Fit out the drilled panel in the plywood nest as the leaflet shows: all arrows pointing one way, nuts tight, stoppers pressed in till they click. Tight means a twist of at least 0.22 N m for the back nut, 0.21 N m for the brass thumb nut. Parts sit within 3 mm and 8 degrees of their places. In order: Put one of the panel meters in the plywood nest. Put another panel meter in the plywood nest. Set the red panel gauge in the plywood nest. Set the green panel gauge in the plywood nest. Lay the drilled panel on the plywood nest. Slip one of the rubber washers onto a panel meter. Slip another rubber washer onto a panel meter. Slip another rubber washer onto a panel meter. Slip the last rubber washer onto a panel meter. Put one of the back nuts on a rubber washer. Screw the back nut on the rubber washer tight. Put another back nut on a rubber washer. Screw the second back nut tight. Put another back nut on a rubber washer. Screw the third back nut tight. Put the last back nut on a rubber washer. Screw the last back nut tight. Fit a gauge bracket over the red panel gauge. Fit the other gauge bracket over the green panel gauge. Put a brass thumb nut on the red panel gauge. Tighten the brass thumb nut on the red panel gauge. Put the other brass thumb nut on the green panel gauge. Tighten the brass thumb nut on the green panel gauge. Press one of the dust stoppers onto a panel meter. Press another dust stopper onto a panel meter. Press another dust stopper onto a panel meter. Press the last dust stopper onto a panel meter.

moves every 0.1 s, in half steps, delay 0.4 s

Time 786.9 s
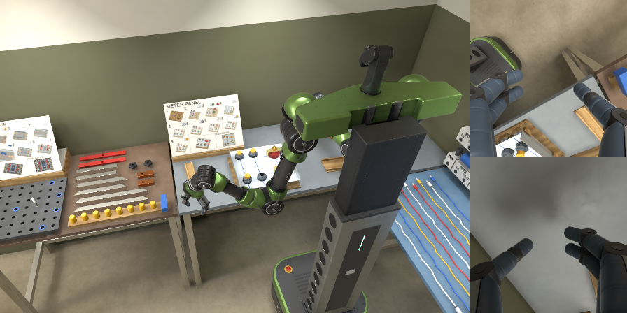C542 R609828673499600500492500400040t500471646i512528647m488528646e643792579 L452805501500600500412500547064t500541645i512460646m488460646e535802505

R594528497
R556532496501508498500
R523526497
R508514498
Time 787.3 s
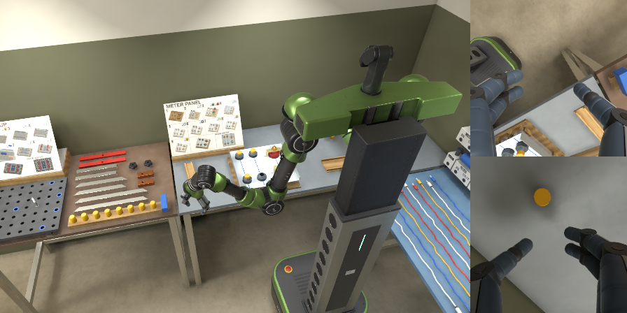C542 R635830675499600500476500403040t500471646i512528647m488528646e652795577 L452805501500600500412500547064t500541645i512460646m488460646e535802505

hold
hold
hold
hold
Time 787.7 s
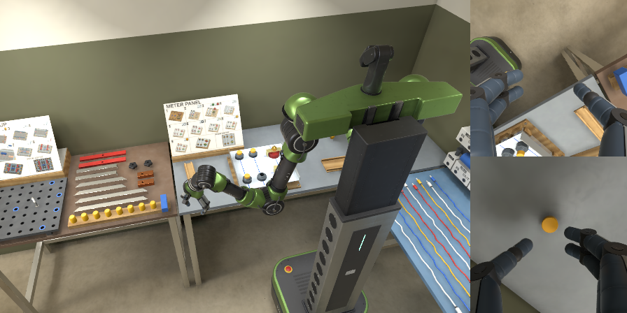C542 R645834675499600500471500404040t500471646i512528647m488528646e656796575 L452805501500600500412500547064t500541645i512460646m488460646e535802505

hold
R504516498
R505536496498502499500
R506560494
R504574493
R503568495
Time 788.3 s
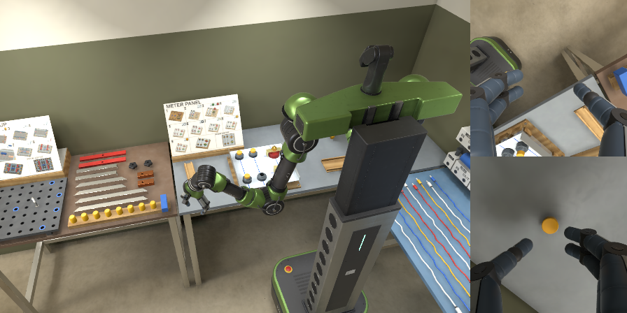C542 R645834675500600501471501404040t500471646i512528647m488528646e656796574 L452805501500600500412500547064t500541645i512460646m488460646e535802505

R502554497
R501530498
hold
hold
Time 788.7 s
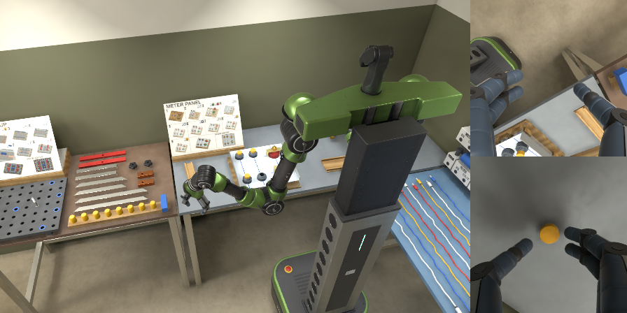C542 R645844674500600500470500404040t500471646i512528647m488528646e656797573 L452805501500600500412500547064t500541645i512460646m488460646e535802505

hold
hold
hold
Rt500504500i500495500m500497500
